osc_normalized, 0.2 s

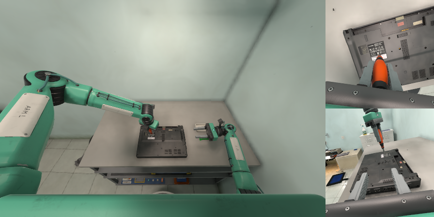R 526 -228 118, -1 99 -12, 100 1 0, 50. L 536 79 139, 14 -2 -99, -41 -91 -4, 26. Base. Head 0 46. Camera 136 -1 760, 69 0 -72, 0 -100 0

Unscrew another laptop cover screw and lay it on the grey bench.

[0.000, 0.000, 0.000, 0.000, 0.000, 0.000, 0.09, -0.122, -0.117, 0.000, 0.067, 0.084, -0.585, 1.00, 0.000, 0.000, 0.000, 0.000, 0.000]
